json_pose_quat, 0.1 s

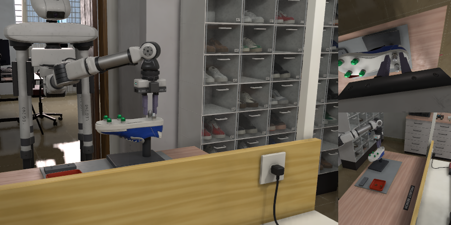R 788 326 191, 1 0 -100, -14 99 0, 26. Camera 2117 -28 479, -93 30 -21, 30 95 1
{"arm": {"position": [0.788, 0.326, 0.191], "rotation": [0.005, -0.072, 0.997, -0.002], "gripper": 0.026}}

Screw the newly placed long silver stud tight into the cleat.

{"arm": {"rotation": [0.005, -0.120, 0.993, -0.002]}}
